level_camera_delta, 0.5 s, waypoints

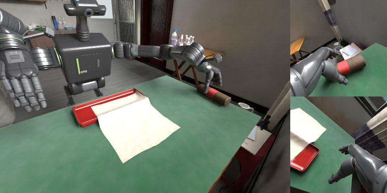R -327 226 350, 0 100 0, 61 0 -79, 96, tips 15 -12 123, 21 106 124, 4 106 126, -13 107 122, -28 104 102. L 358 304 596, 25 96 -16, -84 13 -52, 92, tips 15 7 125, 21 -100 126, 4 -100 125, -13 -101 122, -28 -100 105. Base. Camera 368, 2 53 85, 100 -3 0

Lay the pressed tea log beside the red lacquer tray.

R500500500t500500500m500500500 L510539494500500500501t500500500i500500500m500500500r500500500l500500500 B500500500
